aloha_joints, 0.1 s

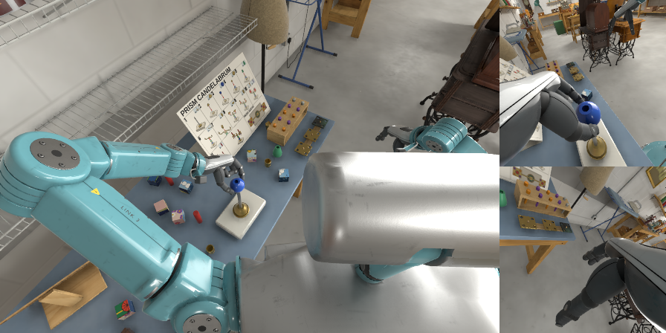R joints 37 60 -21 126 48 -86 41, 479 -316 201, 0 0 -100, 100 0 0, 96, tips 15 -12 123, 21 106 124, 4 106 125. L joints -28 138 7 122 24 22 107, 400 184 219, -32 -39 -87, -78 63 0, 25, tips 14 -19 124, 14 -73 125, 7 -45 62. Torso joints 281. Base. Camera 15 162 875, 56 -3 -83, -9 -100 -3
[-0.480, 2.408, 0.114, 2.130, 0.425, 0.387, 1.874, 0.26, 0.014, -0.019, 0.124, 0.014, -0.073, 0.125, 0.007, -0.045, 0.062, 0.649, 1.044, -0.368, 2.197, 0.845, -1.503, 0.712, 1.00, 0.015, -0.012, 0.123, 0.021, 0.106, 0.124, 0.004, 0.106, 0.125, 0.281, 0.000, 0.000, 0.000]

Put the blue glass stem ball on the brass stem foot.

[-0.488, 2.406, 0.117, 2.129, 0.424, 0.383, 1.870, 0.10, 0.016, -0.039, 0.120, 0.017, -0.054, 0.120, 0.007, -0.045, 0.062, 0.649, 1.044, -0.368, 2.197, 0.845, -1.503, 0.713, 1.00, 0.015, -0.012, 0.123, 0.021, 0.106, 0.124, 0.004, 0.106, 0.125, 0.281, 0.000, 0.000, 0.000]
